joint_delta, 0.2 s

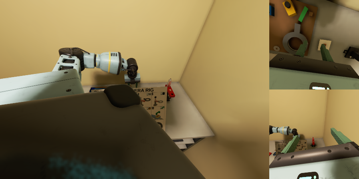R joints 87 33 -22 137 -111 69 22, 379 -63 1371, 52 85 -7, 84 -50 20, 110. L joints 100 87 -98 106 -104 73 84, 394 538 918, 10 13 -99, 88 -48 3, 47. Torso joints 474. Base. Head 57 43. Camera 112 70 1399, 39 61 -69, 84 -54 0

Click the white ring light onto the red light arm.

L471567493520437458479500 B500500500 E499500
